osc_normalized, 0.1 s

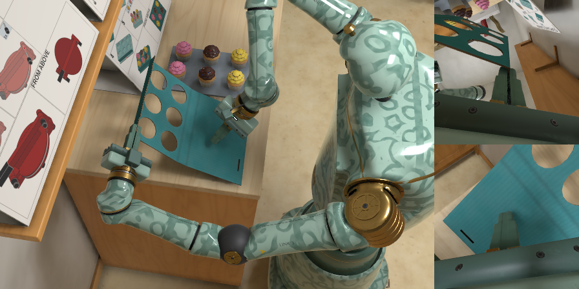R 435 -43 99, 50 27 -82, 81 -48 34, 0. L 632 35 213, 1 -100 0, 82 1 57, 2. Base. Camera 354 730 1326, 5 -52 -85, -99 -14 2

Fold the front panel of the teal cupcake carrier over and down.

[-0.042, -0.005, -0.059, -0.110, 0.037, 0.205, 1.00, -0.003, 0.000, 0.011, 0.002, -0.256, -0.001, 1.00, 0.000, 0.000, 0.000]
